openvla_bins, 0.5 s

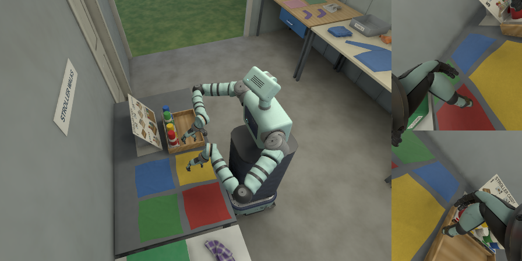R -40 72 1476, 7 63 77, -98 19 -7, 55, tips 13 5 105, 18 73 106, 3 73 106. L -1 228 1353, 7 63 77, 98 -19 6, 65, tips 13 0 105, 18 -77 106, 3 -79 105. Base. Camera 1356, -7 -64 -77

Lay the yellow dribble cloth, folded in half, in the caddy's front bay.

135 170 181 126 130 129 147 128 133 128 128 127 128 128 124 128 132 164 182 126 127 129 116 128 115 126 128 136 127 128 134 127 128 128 128
